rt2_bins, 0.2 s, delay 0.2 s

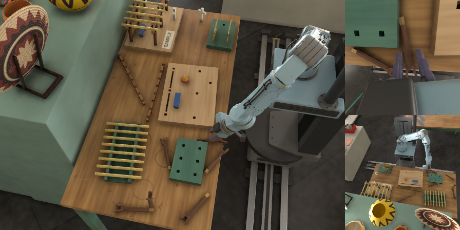R 421 453 52, 49 10 -87, 21 -98 0, 26. Base. Camera 457 1132 1294, 11 -52 -85, -98 -19 0

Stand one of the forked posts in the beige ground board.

0 128 128 128 128 128 129 163 128 128 128
